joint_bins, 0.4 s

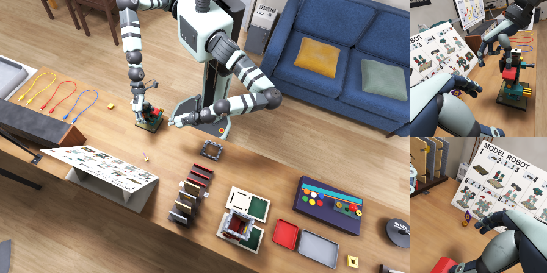R joints 118 -9 44 88 9 0 -3, 484 171 176, -23 35 -91, 88 48 -3, 66, tips 16 -1 104, 20 77 105, 5 78 105, -8 34 55. L joints 127 101 56 125 50 -14 -58, 380 280 201, -13 -56 -82, -98 20 1, 64, tips 12 -1 104, 20 -77 106, 6 -78 105, -8 -34 55. Torso joints 770. Base. Camera 662 779 1154, -31 -33 -89, -80 59 6

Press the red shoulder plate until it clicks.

137 131 132 133 131 124 132 175 126 130 128 128 128 128 128 128 128 128 128 128 128 128 128 129 129 129 129 200 128 128 128 128 128 128 128 128 128 128 128 128 128 128 128 128
